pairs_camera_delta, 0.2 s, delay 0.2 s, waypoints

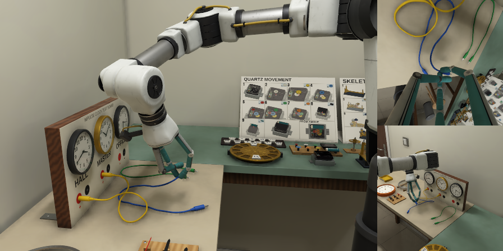R -28 132 807, 24 74 63, 44 -66 61, 15, tips 0 28 181, 6 3 199, -6 3 199. Camera 433, 0 -96 -27

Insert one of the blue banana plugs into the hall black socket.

position x=-20 y=-2 z=-16 rotation rx=+0.3 ry=-28.3 rz=-7.9 grip=+17 thumb thumb_x=+0 thumb_y=+0 thumb_z=+0 index index_x=-26 index_y=-4 index_z=-11 middle middle_x=+26 middle_y=-4 middle_z=-11
